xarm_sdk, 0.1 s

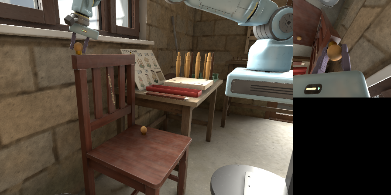R 724 403 906, 26 18 -95, 67 67 31, 33. Camera 115 872 892, 49 -83 -25, -86 -51 1
arm.set_servo_cartesian([724.0, 402.6, 906.3, 161.9, 3.2, 134.1])
arm.set_gripper_position(395)

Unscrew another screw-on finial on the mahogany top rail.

arm.set_servo_cartesian([718.1, 406.4, 906.3, 164.4, 9.1, 158.9])
arm.set_gripper_position(288)
